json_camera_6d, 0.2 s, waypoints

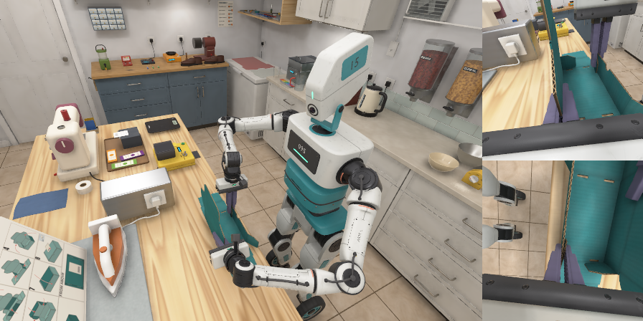R -46 220 1112, -5 87 49, -91 16 -37, 7. L -95 292 969, -40 -17 90, 91 -20 36, 2. Base. Camera 874, 4 -80 -59
{"right": {"position": [-0.046, 0.220, 1.112], "rotation": [0.401, 0.472, -0.786, -0.915, 0.156, -0.373], "gripper": 0.007}, "left": {"position": [-0.095, 0.292, 0.969], "rotation": [-0.123, -0.965, -0.232, 0.909, -0.203, 0.363], "gripper": 0.002}, "base": [0.000, 0.000, 0.000]}

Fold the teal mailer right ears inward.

{"right": {"position": [-0.059, 0.218, 1.103], "rotation": [0.401, 0.470, -0.786, -0.907, 0.084, -0.412], "gripper": 0.047}, "left": {"position": [-0.093, 0.292, 0.971], "rotation": [-0.122, -0.966, -0.229, 0.914, -0.199, 0.354], "gripper": 0.000}, "base": [0.000, 0.000, 0.000]}
